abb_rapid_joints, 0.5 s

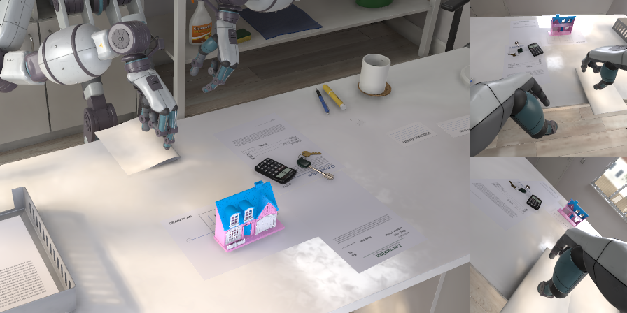R joints 54 32 -32 118 23 -90 27, 681 -154 42, -3 -10 -99, 98 21 -6, 43, tips 22 16 153, 22 104 155, 8 54 91. L joints 76 48 -61 130 51 -79 93, 563 36 96, -26 -49 -83, -91 -15 38, 24, tips 21 -27 153, 22 -89 155, 9 -54 92. Torso joints 408. Camera 2104 -781 1106, -69 42 -59, 49 87 5
T_ROB_R: MoveAbsJ [54.3,32.1,-31.6,118.0,23.2,-89.9,26.6], vmax, fine, tool0;
T_ROB_R: g_MoveTo 42.7;
T_ROB_R: Set_thumb [21.7,16.4,153.3];
T_ROB_R: Set_index [21.8,104.4,155.1];
T_ROB_R: Set_middle [8.4,54.4,91.2];
T_ROB_L: MoveAbsJ [75.6,47.9,-60.6,129.5,51.3,-79.3,93.3], vmax, fine, tool0;
T_ROB_L: g_MoveTo 24.5;
T_ROB_L: Set_thumb [21.0,-27.1,153.2];
T_ROB_L: Set_index [21.9,-89.4,155.2];
T_ROB_L: Set_middle [8.9,-54.5,92.3];
Set_torso [407.5];

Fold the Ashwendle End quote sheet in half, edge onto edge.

T_ROB_R: MoveAbsJ [56.8,37.4,-28.7,111.1,51.6,-81.3,-0.3], vmax, fine, tool0;
T_ROB_R: g_MoveTo 61.9;
T_ROB_R: Set_thumb [21.0,1.9,153.3];
T_ROB_R: Set_index [21.2,113.9,154.8];
T_ROB_R: Set_middle [8.4,54.5,92.8];
T_ROB_L: MoveAbsJ [76.1,41.9,-62.3,129.2,47.4,-83.4,98.3], vmax, fine, tool0;
T_ROB_L: Set_thumb [21.1,-27.6,153.3];
T_ROB_L: Set_index [21.9,-88.8,155.2];
T_ROB_L: Set_middle [8.9,-54.5,92.4];
